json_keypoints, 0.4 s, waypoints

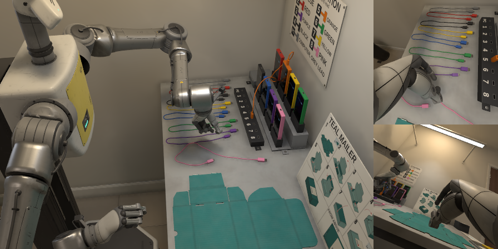R 280 -238 93, 84 31 -45, 48 -2 88, 9, tips 17 33 122, 18 68 124, 7 47 81, -11 44 71. L 556 132 79, 49 -18 -85, 52 -72 45, 9, tips 17 -33 122, 18 -69 124, 6 -46 80, -11 -44 71. Base. Camera 399 -912 1025, 3 76 -65, 100 -8 -4
{"right": {"points": [179.3, -275.1, 147.0, 272.9, -237.9, 80.3, 286.7, -238.3, 105.7], "thumb": [16.7, 32.6, 122.0], "index": [18.0, 68.4, 123.8], "middle": [7.2, 47.0, 80.6], "ring": [-10.7, 43.8, 71.5]}, "left": {"points": [497.1, 152.9, 180.9, 563.7, 121.3, 85.2, 548.8, 142.1, 72.2], "thumb": [16.7, -32.8, 122.4], "index": [18.2, -68.8, 123.9], "middle": [6.5, -46.5, 80.2], "ring": [-11.3, -43.9, 71.2]}, "base": [0.0, 0.0, 0.000]}

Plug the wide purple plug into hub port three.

{"right": {"points": [179.3, -275.3, 147.0, 272.9, -238.0, 80.2, 286.7, -238.5, 105.7], "thumb": [16.9, 32.7, 122.0], "index": [17.9, 68.3, 123.8], "middle": [7.1, 47.1, 80.7], "ring": [-10.8, 44.0, 71.2]}, "left": {"points": [547.2, 195.3, 155.6, 612.8, 176.7, 55.9, 605.9, 203.7, 50.3], "thumb": [16.8, -32.5, 122.4], "index": [18.2, -68.7, 123.5], "middle": [6.4, -46.7, 80.5], "ring": [-11.3, -43.9, 71.1]}, "base": [-0.1, -0.1, 0.000]}
